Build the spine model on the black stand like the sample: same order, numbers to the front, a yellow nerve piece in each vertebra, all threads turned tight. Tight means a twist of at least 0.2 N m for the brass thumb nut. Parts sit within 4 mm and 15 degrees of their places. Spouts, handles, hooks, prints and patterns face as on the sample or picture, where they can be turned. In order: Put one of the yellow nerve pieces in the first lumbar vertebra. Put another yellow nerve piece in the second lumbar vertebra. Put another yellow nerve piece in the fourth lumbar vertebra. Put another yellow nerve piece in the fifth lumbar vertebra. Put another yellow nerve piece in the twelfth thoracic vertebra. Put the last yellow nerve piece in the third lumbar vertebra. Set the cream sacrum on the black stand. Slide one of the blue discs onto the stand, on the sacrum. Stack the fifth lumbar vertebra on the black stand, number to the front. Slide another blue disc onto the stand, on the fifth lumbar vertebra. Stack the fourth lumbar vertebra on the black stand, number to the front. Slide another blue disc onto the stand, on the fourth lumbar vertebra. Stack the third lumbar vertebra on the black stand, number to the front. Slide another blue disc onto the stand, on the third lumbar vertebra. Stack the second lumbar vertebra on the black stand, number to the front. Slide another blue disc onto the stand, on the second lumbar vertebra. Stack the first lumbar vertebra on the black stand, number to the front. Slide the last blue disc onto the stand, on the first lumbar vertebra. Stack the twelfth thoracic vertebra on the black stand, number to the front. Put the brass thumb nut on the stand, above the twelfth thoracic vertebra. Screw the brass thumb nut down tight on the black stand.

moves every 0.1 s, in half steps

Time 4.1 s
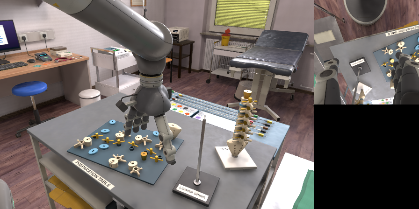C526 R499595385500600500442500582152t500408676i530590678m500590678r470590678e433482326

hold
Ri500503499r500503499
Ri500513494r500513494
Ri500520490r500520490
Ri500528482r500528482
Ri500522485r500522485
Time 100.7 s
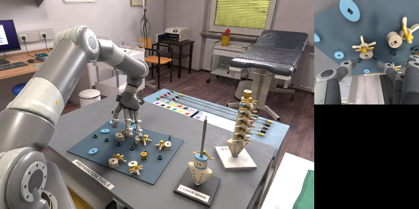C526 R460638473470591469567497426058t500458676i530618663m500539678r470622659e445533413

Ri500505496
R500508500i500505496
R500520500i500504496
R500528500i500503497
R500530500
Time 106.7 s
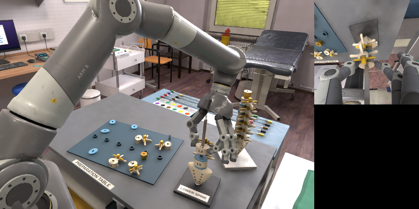C526 R542611401474591469572496431040t500467676i530594676m500530678r470595676e479509381

R500532500501496498500
R500522500501496498500
hold
R500502500
hold
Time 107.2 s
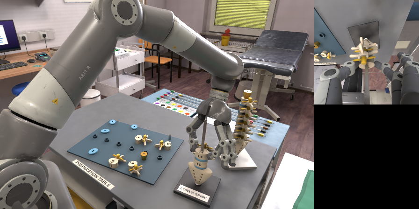C526 R542615401476592468573496432040t500467676i530594676m500530678r470595676e479510382

hold
Rt500508499i500502499m500486497r500501500
Rt500492505i500510495m500504504r500509496
Rt500466507i500517491m500526506r500516492
Rt500449502i500526483m500551502r500521487
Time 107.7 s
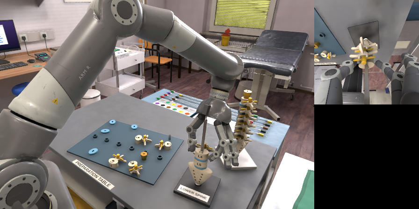C526 R542615401476592468573496432069t500451682i530606670m500544683r470606671e479510382

Rt500449496i500522485m500553497r500519487
Rt500465493m500537494r500515488
R500500500t500482495i500506495
Rt500496499
Rt500497499
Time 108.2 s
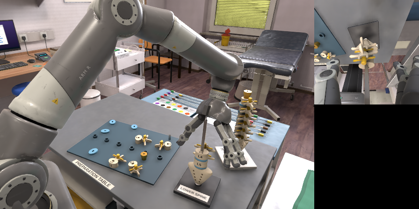C526 R542615401476592468573496432152t500410677i530624657m500590678r470624657e479510382

R503494504t500506499m500492500
R508482511t500509499m500488500
R510468525t500509499m500489500
R508456539t500509499m500490499
R499456544499498502500t500507499m500489499
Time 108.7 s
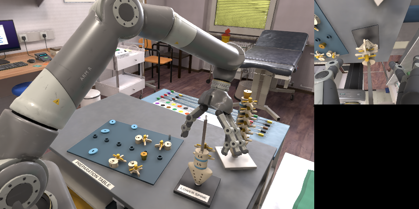C526 R544607408476592468573496432130t500421676i530624657m500574678r470624657e480511383

R489466541500496500500t500507500m500489500
R477476542502490501500t500507500m500488500
R464480547503482499500t500507499m500487500
R451484554504472497500t500507499m500488500
R440490560504466495500t500508499m500488500
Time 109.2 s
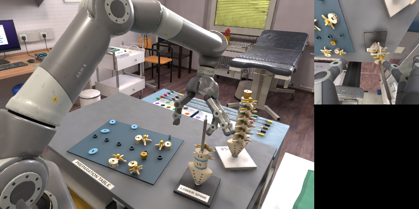C526 R534601421483593467584496446102t500431676i530624657m500556678r470625657e474509385

R434496561506460496500t500509500m500488499
R434502561508456497500t500509500m500488494
R435506560507454499500t500510500m500488489
R439508557507454499500t500510500m500488484
R442514556508452497500t500510500m500495492
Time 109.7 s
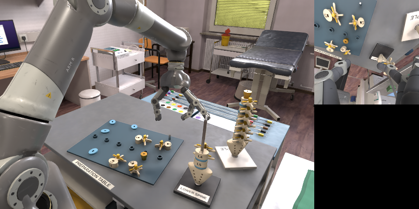C526 R517603438499595469599496486070t500443676i530624657m500536665r470625657e461504386

R444514555510450498500t500510500m500496493
R445516553509450500500t500512492m500499497
R450518553508450502500t500512488
R450520556510450503500t500512484
R453522555510450503500t500508494m500498499r500499501
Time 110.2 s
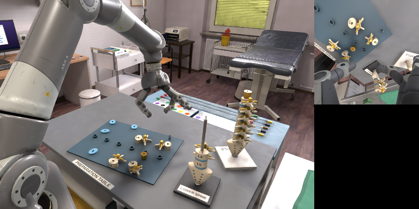C526 R503608453511597480594497534050t500461663i530624657m500535660r470625657e454502386

R454524553509448504500t500502504i500495504m500494498r500497503
R456526554509448504500t500498503i500501500m500501500r500501500
R459526556509448504500t500500495i500501499m500502501
R459528556508450506500r500501499
R461530557507450508500t500500495
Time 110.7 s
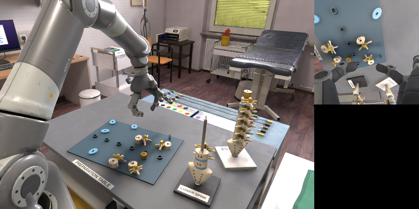C526 R491616469513599492567497575048t500463659i530624657m500534661r470625657e453504389

R462534559505450507500
R465536558505452507500t500500499
R465540558505452507500
R467544559505452509500
R467548558503454508500
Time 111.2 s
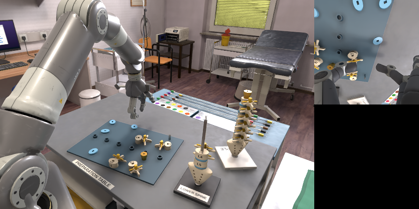C526 R481627485507600500526498597048t500463658i530624657m500535661r470624657e457513397

R469554558503456508500
R470562557503460508500
R477566547504466506500
R483566534502472505500
R492556521501480503500
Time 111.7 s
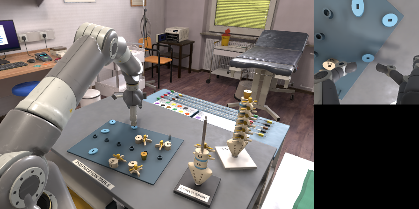C526 R474644498500600502492498600048t500463658i530624657m500535661r470624657e461530408

R497544510502488501500
R498526504
R500510500502500501500
hold
hold
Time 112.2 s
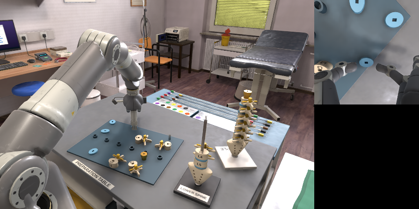C526 R474649499500600503489497599048t500463658i530624657m500535661r470624657e462535410

hold
R500512500
R500524500t500504500m500496499
R500522500t500506501m500494500
R500510500t500502500i500498501m500496499r500499501
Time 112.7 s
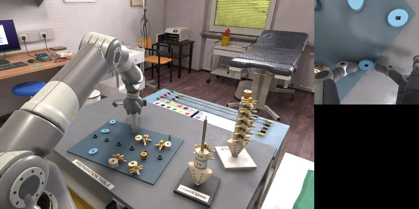C526 R474653499500600503489497599041t500467658i530624657m500531660r470624657e462537410

Ri500501500m500497500r500501500
Rt500506500m500495500
Rt500506500
Rm500496500
R501496498t500502499i500499501m500495498
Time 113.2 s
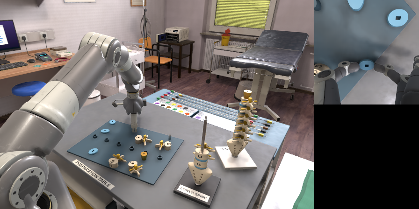C526 R474653499500600503489497599036t500469659i530625656m500529661r470624658e462537411

R500478500t500505496i500493506m500488494r500497502
R501454498500502500500t500509495m500481491r500493506
R503430495500510500500t500511494i500493506m500481491r500491508
R509414486500518500500i500492506r500492506
R517400475500528500500i500492506r500494505
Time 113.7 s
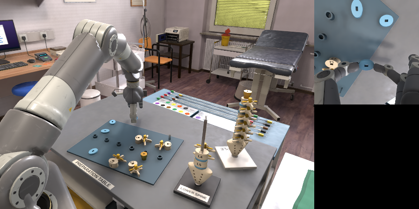C526 R475636497500600504499496600036t500469659i530615665m500528660r470613667e461528406

R526394461499538502500i500492506r500494504
R533398447497544501500i500492505r500495503
R541408440497548501500i500492505r500497502
R543416434499552502500i500492505
R548424430497554501500i500492504
